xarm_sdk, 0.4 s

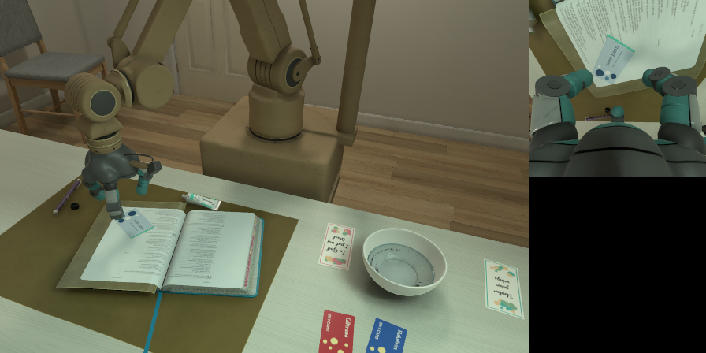R 477 -189 855, 0 0 -100, 88 -47 0, 72, tips 0 -47 119, 40 23 120, -40 23 120. Camera 961 297 1343, -77 -27 -57, -34 94 1
arm.set_servo_cartesian([477.5, -189.3, 854.6, -179.8, -0.1, 62.1])
arm.set_gripper_position(463)
arm.move_thumb(0.0, -46.6, 119.4)
arm.move_index(40.3, 23.3, 119.9)
arm.move_middle(-40.4, 23.3, 119.9)

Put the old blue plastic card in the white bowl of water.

arm.set_servo_cartesian([475.6, -186.6, 830.7, -179.9, -0.1, 62.1])
arm.set_gripper_position(464)
arm.move_thumb(0.0, -46.5, 120.0)
arm.move_index(40.2, 23.2, 119.9)
arm.move_middle(-40.2, 23.2, 119.9)
